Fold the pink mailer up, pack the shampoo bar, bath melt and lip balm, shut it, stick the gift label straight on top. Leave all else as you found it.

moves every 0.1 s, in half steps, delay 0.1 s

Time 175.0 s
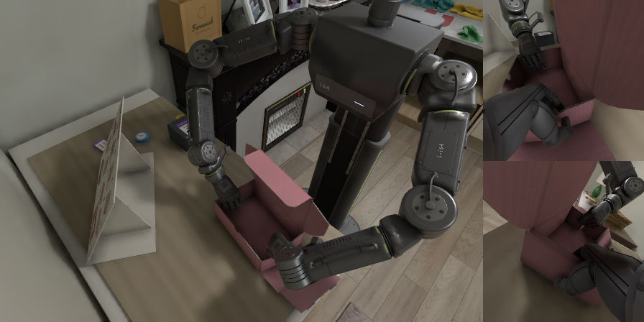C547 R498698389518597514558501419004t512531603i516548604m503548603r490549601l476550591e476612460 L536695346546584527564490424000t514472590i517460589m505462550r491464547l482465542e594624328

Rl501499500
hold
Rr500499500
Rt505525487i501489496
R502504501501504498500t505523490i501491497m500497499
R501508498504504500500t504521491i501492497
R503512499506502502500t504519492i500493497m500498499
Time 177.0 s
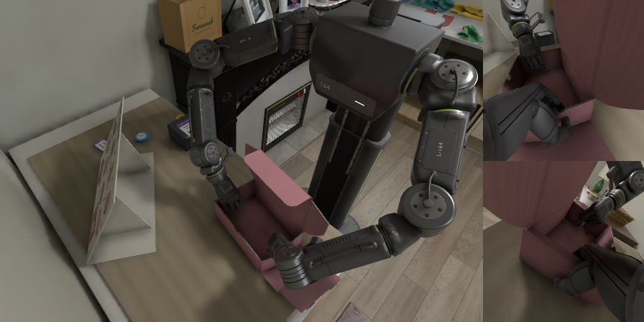C547 R498699388514598516557506418006t513530604i517548604m503549604r489549602l477549591e476611458 L536695346547584527564489424000t514472590i517460589m505462550r491464547l482465542e593624328

R506514502512502500500t501509497i500497499r500498499
R506518502t501508497
R506522502t501508498m500500501
R505526503i500498500r500499500
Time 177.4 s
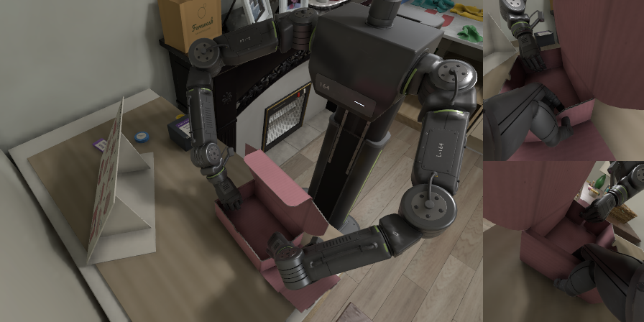C547 R498699389513597519555509417006t513530604i517548604m504550604r489549602l477549591e476609455 L536695346546584527564489424000t514472590i517460589m505462550r491464547l482465542e593624328

hold
hold
Ri500498499
Rt500508497
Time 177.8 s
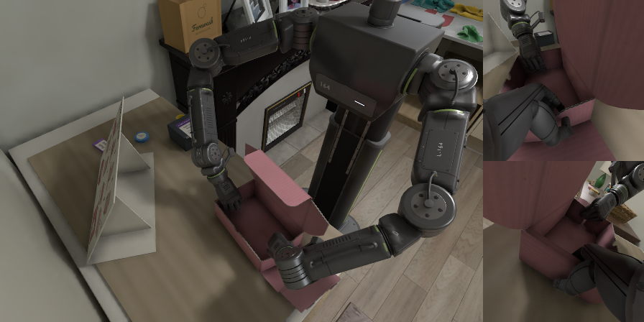C547 R498700388511598519555509417007t513530604i517548605m504550605r489549602l477549591e476609455 L536695346546584527564489424000t514472590i517460589m505462550r491464547l482465542e593624329

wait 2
Rt501515494i500495498m500498499r501498499 Lt501490495i501507496m500500501
Rt502525489i499490496m500495498r501497499 Lt499500500i500501500
Rt503528486i499488495m500495497r501496499l501499500 Lt500501500i500499500
Rt503528486i499488495m500495498r500497499 Lt500501500i500498501m500500501
Rt503528486i500488495r500497499 Lt500501500i499497501
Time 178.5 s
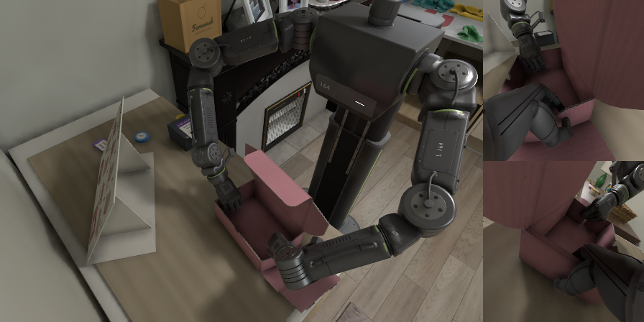C547 R498700388511598519555510417004t514531604i517547604m504548604r490548602l477548592e476609455 L536695346546584527564489424000t514474591i517460589m505462550r491464547l482465542e593624328

Lt500502500i499496501m500500502r500500501
R505522503507500493500 Lt499507499i498487501m500501504l500502503
Lt499513499i498484501m500502510r500501505l500502505
Lt499510500r500501504l500502506
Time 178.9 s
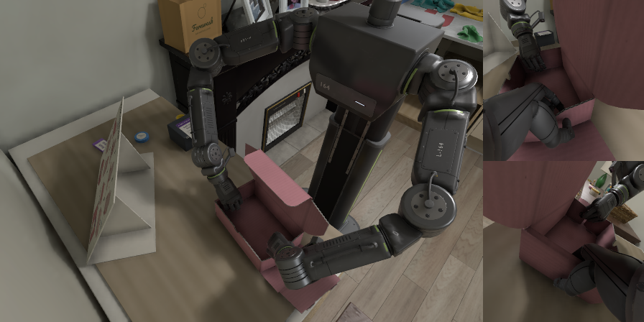C547 R498700388511598519556510417004t514531604i518547604m504548604r490548602l477548592e476609455 L536695346546585527564489424009t514478590i515451591m506462550r492464547l482466542e593624328

Lt500503500m500501511r500501506l499501509
Lt501497500l499501510
Lt501495500r500501504
Lr500500502l498500509
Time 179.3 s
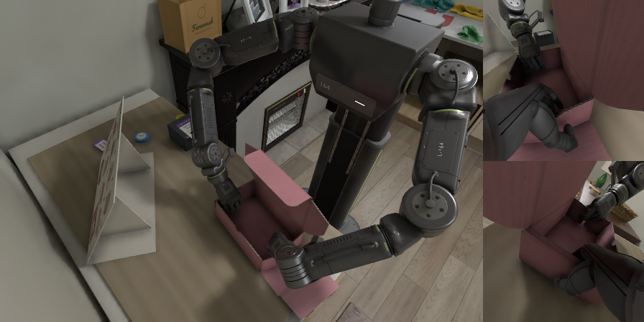C547 R498700388511598519556510417004t514531604i518547604m504548604r490548602l477548592e476609455 L537696347546584527564489424017t514482590i514442591m506464562r492466554l482468551e594625329

Lr500500501l499499503
R504516505505500492500 L503488499t499505500i499493500l499500502
R504506505502500489500 L501460498t499506500e509464482
R504502505500500488500 L500430496501500503500l500501499e520446470
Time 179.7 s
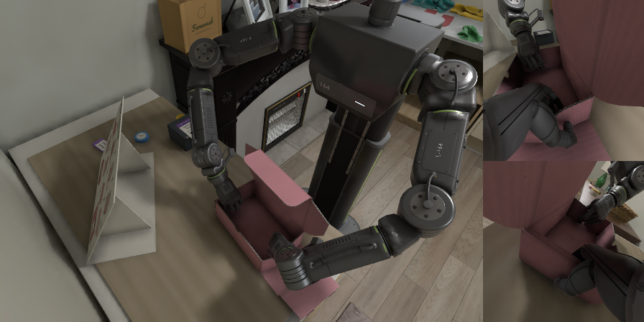C547 R498700388511598519556510418004t514531604i518547604m504548604r490548602l477548592e476609455 L537696347547584528564489424020t514483590i514438591m506463563r492466555l481467555e594624328

L500404493498500511500l501500498
L501402491496500521500l501500497
L500416486493502533500
Ri499486494m500494497r500496498 L499436483492502542500
